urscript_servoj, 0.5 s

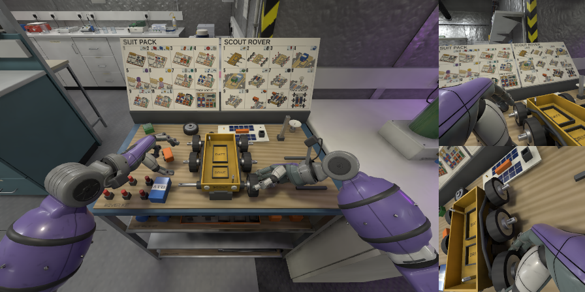R joints 35 38 -13 111 77 -76 70, 428 -105 902, -29 90 -33, 73 -2 -68, 63, tips 15 8 124, 24 85 125, 6 86 125, -10 43 56. L joints 24 28 1 131 44 -57 26, 479 142 965, 31 -56 -76, -92 0 -38, 76, tips 15 -1 124, 23 -92 126, 6 -92 125, -10 -41 66. Torso joints 436. Base. Head 0 45. Camera 166 0 1322, 71 0 -70, 0 -100 0
servoj([0.6190, 0.6704, -0.2281, 1.9353, 1.3513, -1.3188, 1.2149]) # right
rq_move(89) # right
set_thumb([0.015, 0.008, 0.124]) # right
set_index([0.024, 0.085, 0.125]) # right
set_middle([0.006, 0.086, 0.125]) # right
set_ring([-0.010, 0.043, 0.056]) # right
servoj([0.4118, 0.4833, 0.0181, 2.2851, 0.7609, -0.9975, 0.4536]) # left
rq_move(53) # left
set_thumb([0.015, -0.001, 0.124]) # left
set_index([0.023, -0.092, 0.126]) # left
set_middle([0.006, -0.092, 0.125]) # left
set_ring([-0.010, -0.041, 0.066]) # left
set_torso([0.436])
set_base([0.000, 0.000, 0.0000])
set_head([0.0006, 0.7813])

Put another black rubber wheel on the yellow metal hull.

servoj([0.6397, 0.6553, -0.2533, 1.9349, 1.3370, -1.3313, 1.2514]) # right
rq_move(127) # right
set_thumb([0.015, 0.020, 0.124]) # right
set_index([0.023, 0.081, 0.125]) # right
set_middle([0.006, 0.078, 0.124]) # right
servoj([0.4112, 0.4839, 0.0189, 2.2847, 0.7623, -0.9967, 0.4530]) # left
rq_move(52) # left
set_middle([0.006, -0.093, 0.125]) # left
set_ring([-0.010, -0.041, 0.065]) # left
set_base([0.000, 0.000, 0.0003])
